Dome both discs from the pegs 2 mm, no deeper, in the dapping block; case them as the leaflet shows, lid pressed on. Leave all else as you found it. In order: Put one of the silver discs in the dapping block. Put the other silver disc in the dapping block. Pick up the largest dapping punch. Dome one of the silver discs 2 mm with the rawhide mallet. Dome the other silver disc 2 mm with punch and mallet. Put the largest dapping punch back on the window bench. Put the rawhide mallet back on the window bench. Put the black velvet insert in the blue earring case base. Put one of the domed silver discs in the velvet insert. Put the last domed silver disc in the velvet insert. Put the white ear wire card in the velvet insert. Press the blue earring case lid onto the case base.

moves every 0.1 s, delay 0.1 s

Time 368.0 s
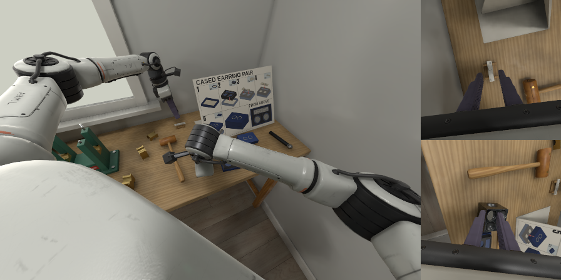C547 R491616328493590543487456589024e564559268 L456613399520598507533500406035e413535327 E530547

R500500500500500500496
hold
R500500500500500500496
hold
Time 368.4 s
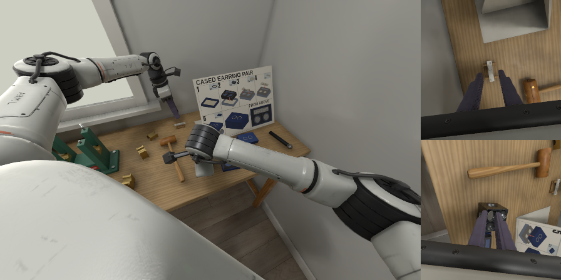C547 R491616328493590543487456589013e564559268 L456613399520598507533500406035e413535327 E530547

R500500500500500500496
hold
R500500500500500500497
hold
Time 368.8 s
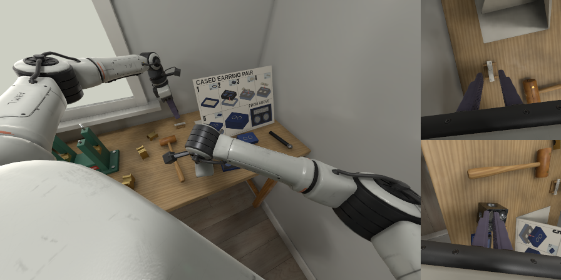C547 R491616328493590543487456589002e564559268 L456613399520598507533500406035e413535327 E530547

R500500500500500500497
hold
hold
R501497498
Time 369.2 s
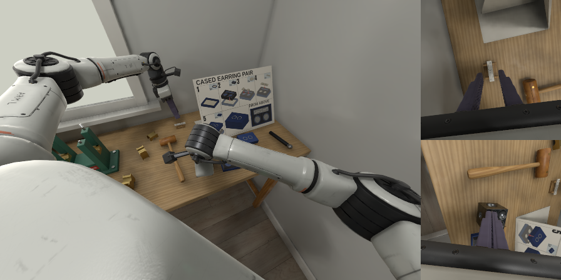C547 R491615328493590543487456589000e564559269 L456613399520598507533500406035e413535327 E530547

R502492495
R503486494
R507482494
R522481498501499500500
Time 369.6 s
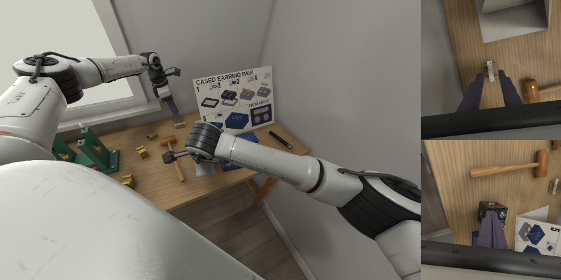C547 R492611326493590543487456589000e567557269 L456613399520598507533500406035e413535327 E530547

R539483504501498499500
R548490510500498500500
R549498513500498500500
R548505516501497500500
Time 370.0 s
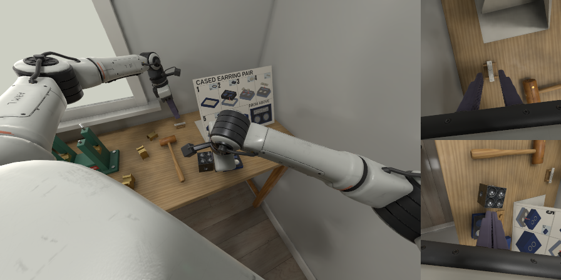C547 R509605329492589544484455588000e582554264 L456613399520598507533500406035e412535327 E530547

R546510516
R538515513500499499500
R526516509500499499500
R513511504
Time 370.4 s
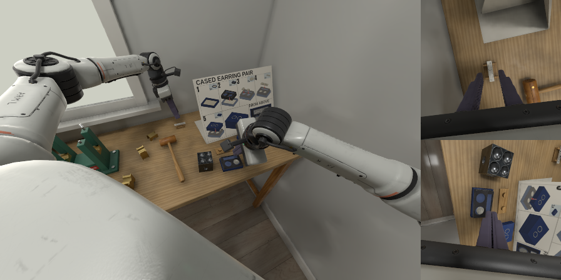C547 R527610335491589544481455587000e592556257 L456613399520598507533500406035e412535327 E530547

hold
R500500500
hold
R499500500
R492502498
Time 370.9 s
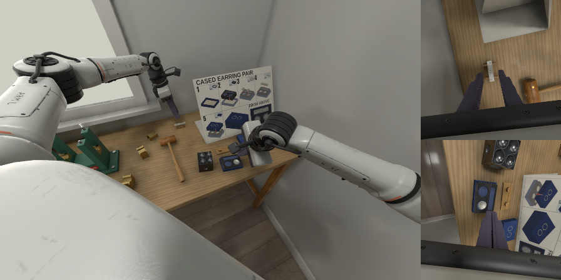C547 R529612335491589544481455587000e592556257 L456613399520598507533500406035e413535327 E530547

R484504496
R481505496500499501500
R482507496e490509503
R484513496
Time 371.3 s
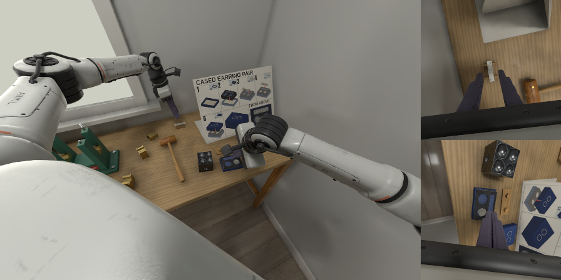C547 R523614334490589544481455587000e588559259 L456613399520598507533500406035e413535327 E530547

R488518497
R493517498
R498513500
R500509500
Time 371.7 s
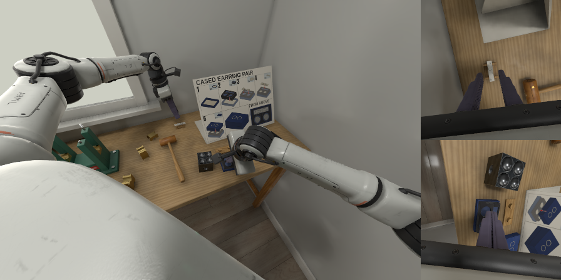C547 R518621333490589544481455587000e586562259 L456613399520598507533500406035e413535327 E530547

R500507500
hold
R500501500
hold
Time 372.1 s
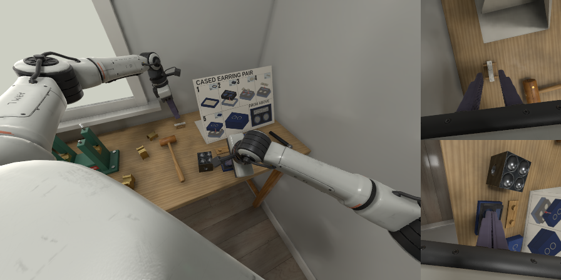C547 R518623333490589544481455587000e586563259 L456613399520598507533500406035e413535327 E530547

hold
R500500500500500500513
hold
hold
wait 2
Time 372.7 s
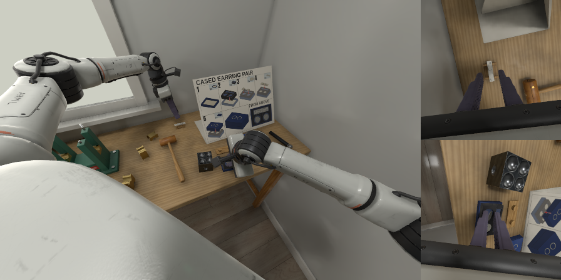C547 R518623333490589544481455587013e586563259 L456613399520598507533500406035e413535327 E530547

hold
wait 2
R500495498 L505511503
R501490495 L509523505
R504484491 L507527504
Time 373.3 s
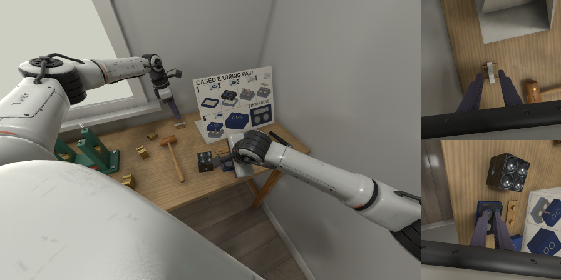C547 R518621332490589545481454587013e587562259 L458618400520598507533500406035e416538328 E530547

R509478486500500500527 L502524501
R520471477 L500519500
R532467468 L500514500
R540473463 L501509500
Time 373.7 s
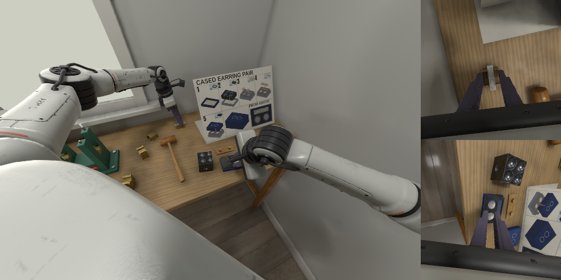C547 R527609322490589545481454587026e598557253 L459627400520598506533500406035e418542329 E530547

R545480461 L500506500
R548488460
R548493461
R541497467
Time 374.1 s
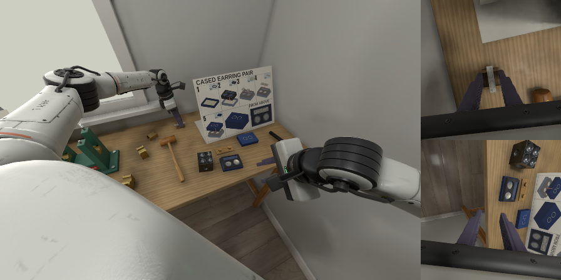C547 R547602305490589545481454586040e615553232 L459628400520598507533500406035e418542329 E530547

R531500475
R517502486
hold
hold
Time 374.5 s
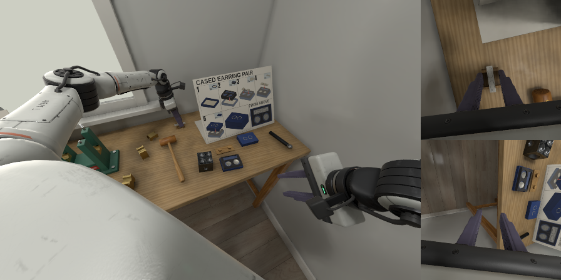C547 R556602298490589545481454587040e621552221 L459628400520598507533500406035e418542329 E530547

hold
L500500500500499500497
hold
hold
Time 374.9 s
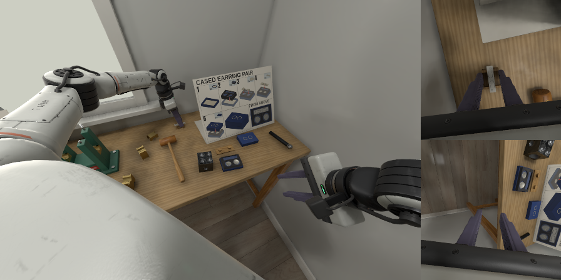C547 R555602298490589545481454587040e620552221 L459628400520598507534500406033e418542329 E530547

L500500500500500500497
hold
L500500500500500500497
hold
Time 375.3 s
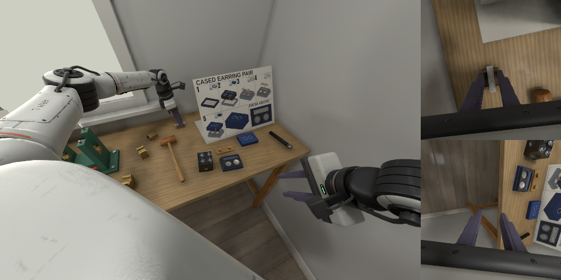C547 R555602298490589545481454587040e620552221 L459628400520598507534500406027e418542329 E530547

L500500500500500500497
hold
L500500500500500500497
hold
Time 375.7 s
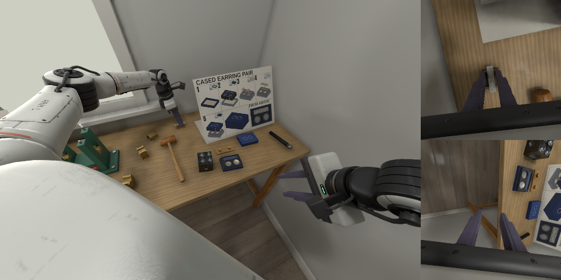C547 R555602298490589545481454587040e620552221 L459628400520598507534500406021e418542329 E530547

L500500500500500500497
hold
L500500500500500500497
hold
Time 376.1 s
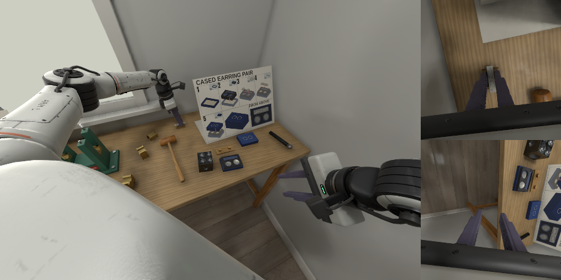C547 R555602298490589545481454587040e620552221 L459628400520598507534500406015e418542329 E530547

L500500500500500500497
hold
L500500500500500500497
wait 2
L500495500
L500490500e499491500
L500483499
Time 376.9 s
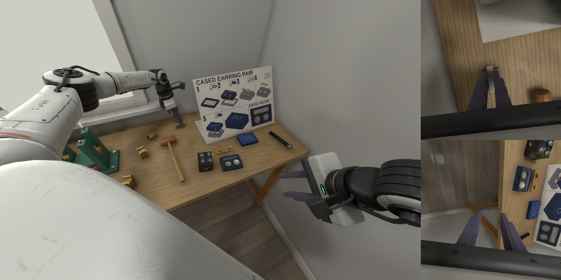C547 R555602298490589545481454587040e620552221 L459627400520598507534500406013e418541329 E530547

L501477496500501500500
L501475483
L502475470500501500500
L504474461500502500500
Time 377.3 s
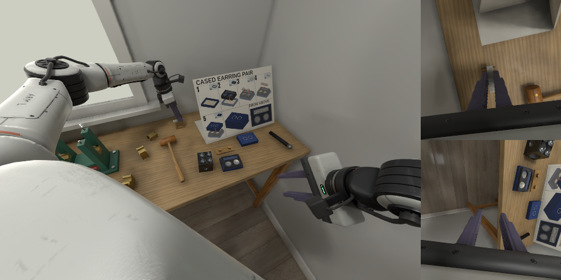C547 R555602298490589544481454587040e620552221 L459617395520598507533500406013e409535325 E530547

L507474456499503500500
L511474453
L515475450499502500500
L518477449499503500500
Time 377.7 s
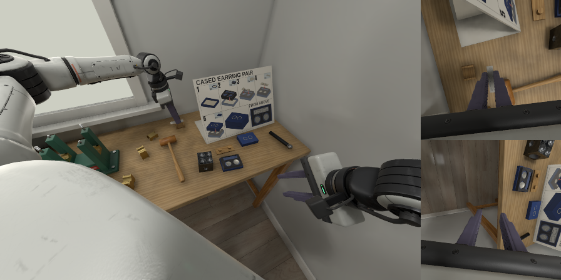C547 R555602298490589544481454587040e620552221 L463606376520598507530501405013e396531317 E530547

L521480449499504500500
L525483449498503500500
L529487450498503500500
L534493453499504500500e509492507
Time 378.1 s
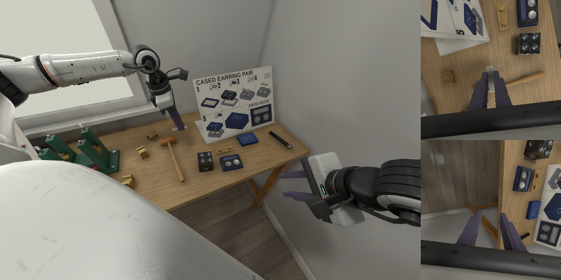C547 R556602298490589544481454587040e620552221 L473597354520598506526501403013e393530314 E530547

L538498456499504500500e517490513
L543506462e526491519
L547515470e536494524
L547525485e542498525
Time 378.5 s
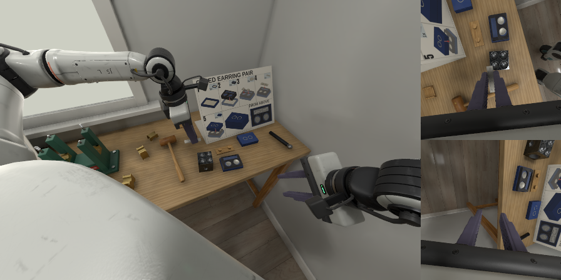C547 R555602298490589545481454587040e620552222 L490598336520598505522501402013e405526322 E530547

L544531498
L534531508
L523526513
L511514510
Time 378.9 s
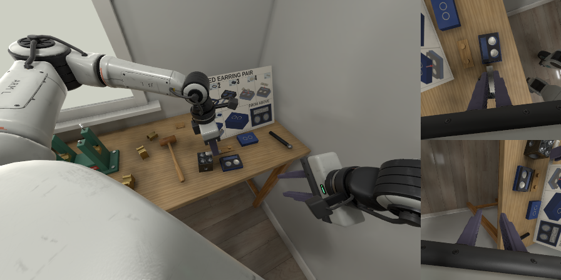C547 R555602298490589545481454587040e620552221 L507611335519598504522500402013e421529330 E530547

L503504504
hold
hold
L512503504500500499500
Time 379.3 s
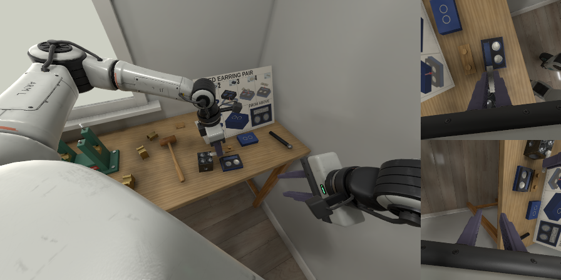C547 R555602298490589545481454587040e620552221 L508613337520598504522500402013e422530330 E530547

L524505507
R501500500 L528507508
L526509507
L520514505501500499500
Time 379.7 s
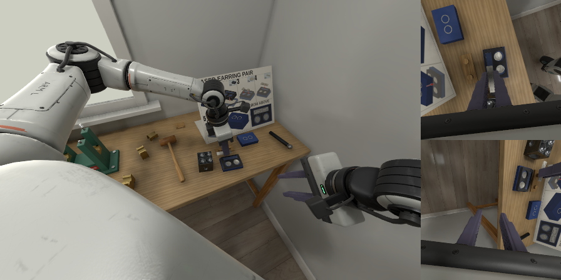C547 R556602298490589544481454587040e620552221 L518615340520598504522500402013e433532332 E530547

L513518503
L506517502
L502513501
L500510500
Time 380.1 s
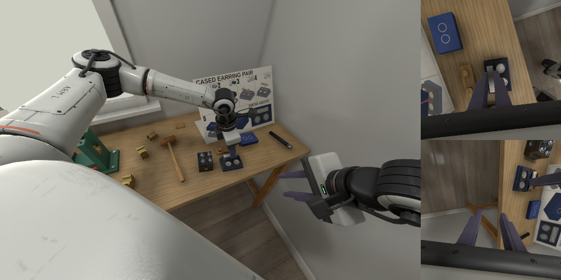C547 R556602298490589545481454587040e620552221 L523622341521598505522500402013e437535333 E530547

L500507500e501500500
hold
hold
hold
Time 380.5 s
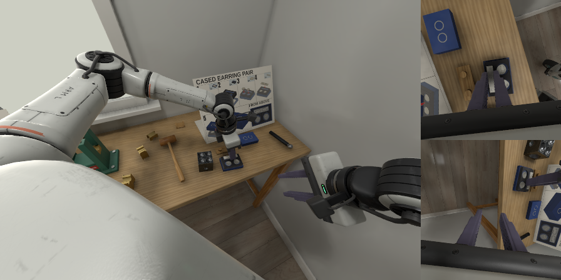C547 R556602298490589545481454587040e620552221 L523624341521598505522500402013e438535333 E530547

hold
hold
L500501500500500500509
hold
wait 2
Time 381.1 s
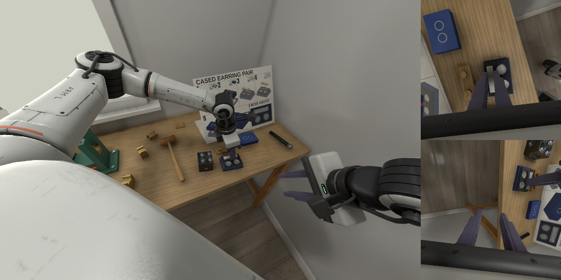C547 R556602298490589545481454587040e621552221 L523624341521598505522500402022e438535333 E530547

hold
hold
L500495500
L500489500
L501482502
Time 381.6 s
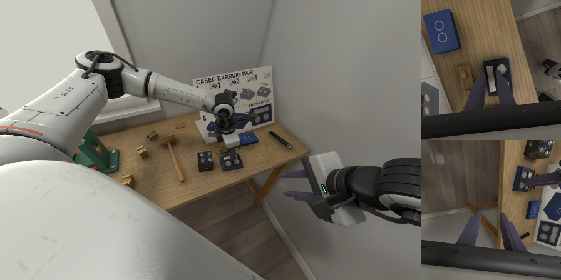C547 R556602298490589545481454587040e621552221 L523623341521598505522500402022e437534333 E530547

L504478507500499499540
L513476524501497497540
L523477539501496495540
L528486547501496494540
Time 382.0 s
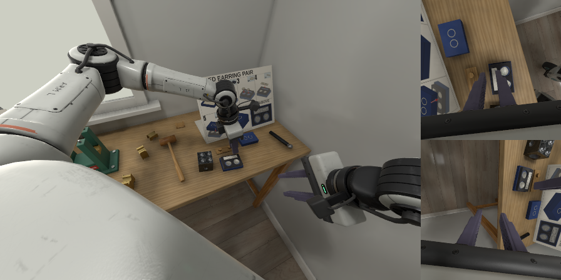C547 R556602298490589545481454587040e621552221 L527613348524597507524500403022e440531333 E530547

L528498549502496494540
L523508541502497495535e524509501
L517513530502497496500
L509509516
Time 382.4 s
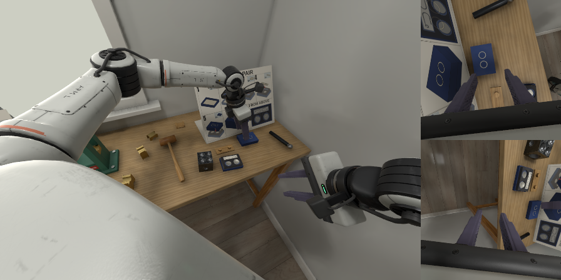C547 R556602298490589545481454587040e620552221 L538613367531595509529499404062e450536333 E530547

L503504505
hold
hold
hold
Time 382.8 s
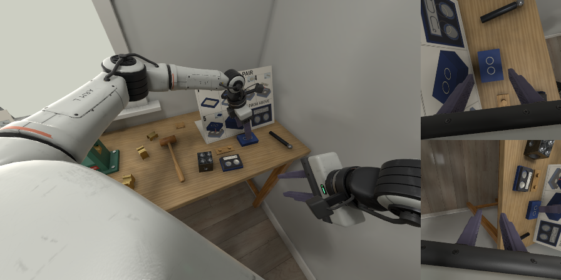C547 R556602298490589545481454587040e621552221 L540615369532594510530500405078e450537333 E530547

hold
L507504502500500500496
L514509505
L516513505
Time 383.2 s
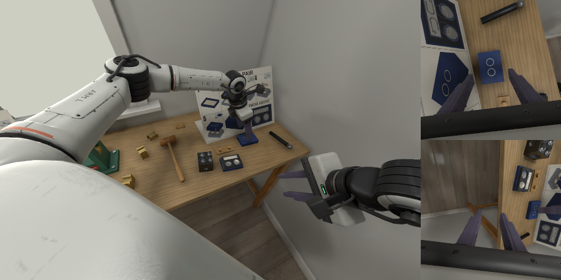C547 R556602298490589545481454587040e621552221 L543617370532594510531500405074e454538333 E530547

L513515504500500499500
L508519502
L504522501
L502519501
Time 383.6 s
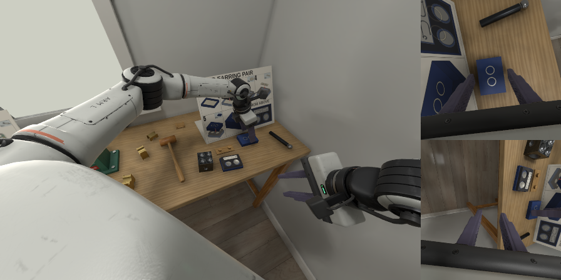C547 R556602298490589545481454587040e621552221 L547625371533594510530499405074e460544332 E530547

L500514501
L500510500
L500506500
L500503500
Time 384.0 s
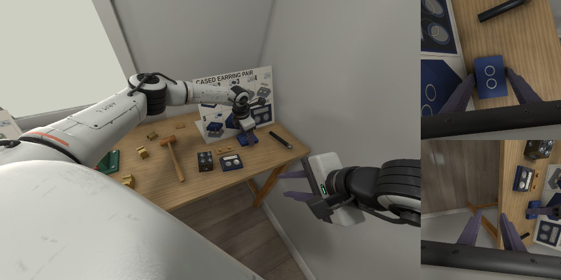C547 R556602298490589545481454587040e620552221 L547630372533594510530500405074e461546331 E530547

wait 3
L500500500500500500495
hold
L500500500500500500495
hold
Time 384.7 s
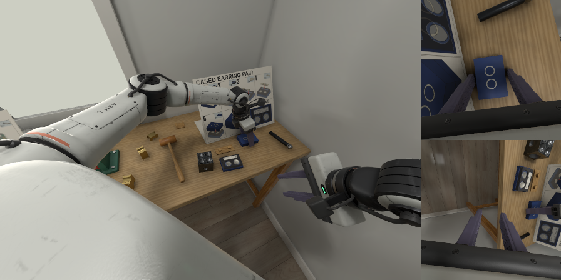C547 R556602298490589545481454587040e620552221 L547630372533594510530500405069e461546331 E530547

L500500500500500500495
hold
L500500500500500500495
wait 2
L500500500500500500495
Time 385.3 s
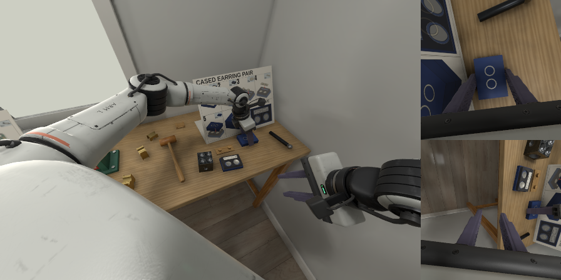C547 R556602298490589545481454587040e620552221 L547630372533594510530500405064e461546331 E530547

hold
L500500500500500500495
hold
L500500500500500500495
L500500500500500500504
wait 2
L500495500
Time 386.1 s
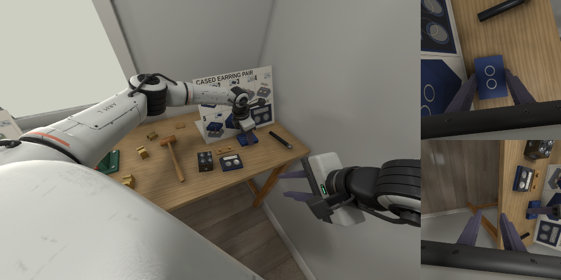C547 R556602298490589545481454587040e620552221 L547630372533594510530500405061e461546331 E530547

L499489500
L499481499
L497475495500501500500
L489473483500503500500
